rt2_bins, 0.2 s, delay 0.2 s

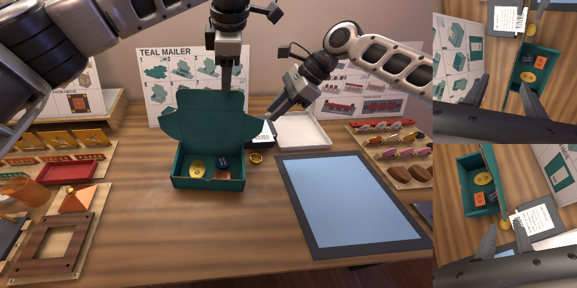R 526 -133 1026, -1 48 -88, 100 0 -2, 29. L 529 1 1124, 21 0 -98, -98 1 -21, 55. Base. Head 3 48. Camera 119 4 1336, 67 3 -74, 5 -100 0

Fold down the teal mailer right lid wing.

0 127 135 115 128 128 126 188 128 128 128 128 128 128 127 128 128 128 128 128
